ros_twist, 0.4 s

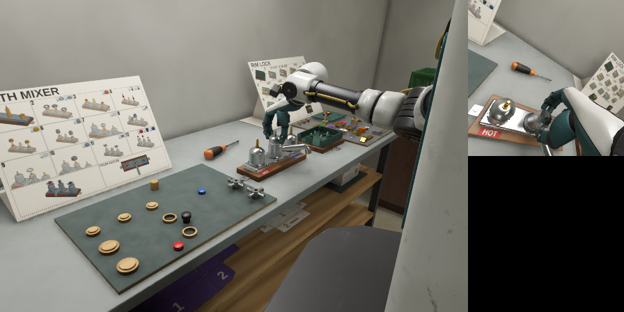R 461 -646 98, 0 0 -100, 90 -44 0, 38, tips 14 20 124, 24 74 125, 6 73 125, -10 42 59, -22 41 54. Base. Camera 79 219 434, 48 -78 -39, -85 -53 2

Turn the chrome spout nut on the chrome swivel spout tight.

twist: {linear: {x: 0.000, y: -0.004, z: 0.001}, angular: {x: 0.01, y: 0.02, z: 1.21}}
gripper: {position: 0.038}
thumb: {thumb_x: 0.000, thumb_y: 0.000, thumb_z: 0.000}
index: {index_x: 0.000, index_y: 0.000, index_z: 0.000}
middle: {middle_x: 0.002, middle_y: 0.002, middle_z: 0.000}
ring: {ring_x: 0.000, ring_y: -0.002, ring_z: 0.005}
little: {little_x: 0.000, little_y: 0.002, little_z: 0.003}
cmd_vel: {linear: {x: 0.000, y: 0.000}, angular: {z: 0.000}}
